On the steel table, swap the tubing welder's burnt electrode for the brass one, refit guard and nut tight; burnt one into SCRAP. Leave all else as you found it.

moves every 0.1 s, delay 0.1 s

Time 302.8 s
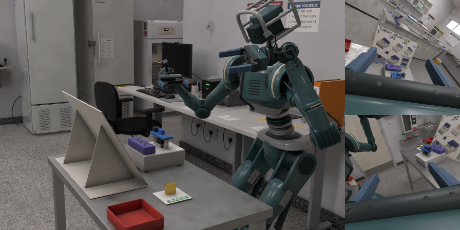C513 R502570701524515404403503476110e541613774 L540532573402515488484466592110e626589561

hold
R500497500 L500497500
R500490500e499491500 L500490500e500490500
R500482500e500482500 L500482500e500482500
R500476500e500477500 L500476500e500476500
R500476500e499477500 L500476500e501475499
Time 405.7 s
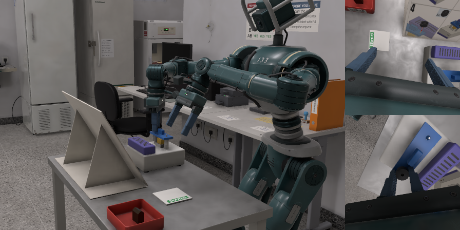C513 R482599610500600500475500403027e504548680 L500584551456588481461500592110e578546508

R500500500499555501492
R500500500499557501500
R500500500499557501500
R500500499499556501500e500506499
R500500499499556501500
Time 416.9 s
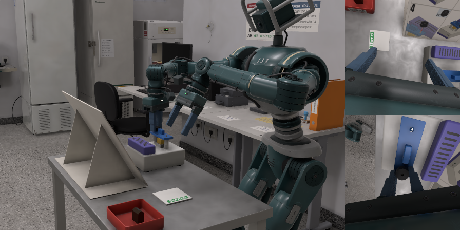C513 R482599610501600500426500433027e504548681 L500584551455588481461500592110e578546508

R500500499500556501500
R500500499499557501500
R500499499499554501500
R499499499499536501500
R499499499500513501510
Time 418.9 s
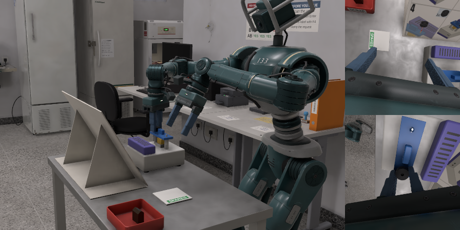C513 R482599610500600500434500425027e504548681 L500584551456588481461500592110e578546508

R500500499500557501500
R500499499500556501500
R500499499499553501500
R499499499499536501500
R499499499499513501510
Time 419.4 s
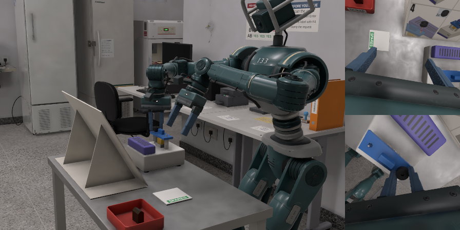C513 R482599610500600500403500525027e504549681 L500584551456588481461500592110e578546508

R499499499500482501507
R499500500500457500500
R500501500500446500500
R500500501500444500500
R500500500501443500500
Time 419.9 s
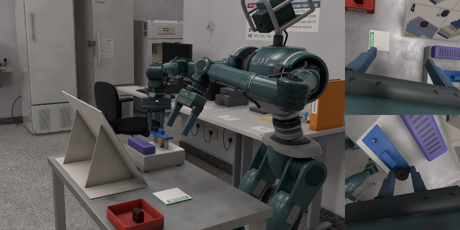C513 R482599610500600499405500470034e504548681 L500584550455588481461500592110e578546508

R500500500501443500500
R501500500500443499500
R500500500500447499486
R500500500500464500500
R500500500500487500500
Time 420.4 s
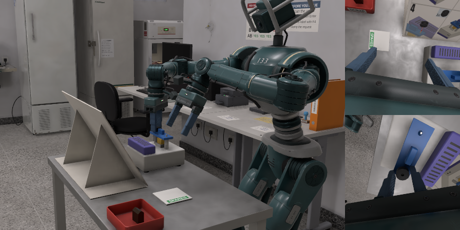C513 R482599610501600500473500404029e504547681 L500584551456588481461500592110e578546508

R500500500500518500500
R500500500500543500500
R500500500500554500492
R500500500500556500500
R500500500500557501500e500504499
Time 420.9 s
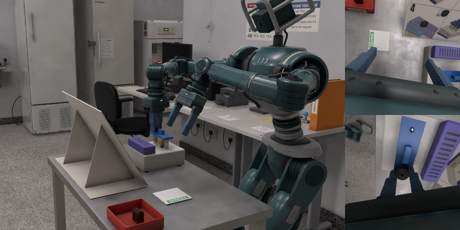C513 R482599610501600500434500425027e504548681 L500584551456588481461500592110e578546508

R500500500500557501500
R500500500499557501500
R499500499499554501500
R499500499500536501500
R499499499500517501500
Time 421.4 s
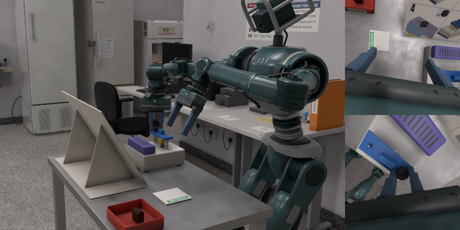C513 R482599610500600500402501518027e504549681 L500584551455588481461500592110e578546508

hold
hold
hold
R499499500500477501510
R499499500500453500507
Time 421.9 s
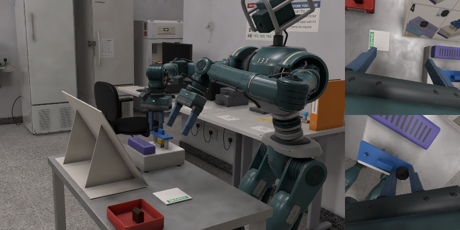C513 R482599610501600500406500533027e504549680 L500584551456588481461500592110e578546508

R500500500500443500500
R500501500500443500500
R500501500500444500500
R500500500500444500500
R500500500501443500500
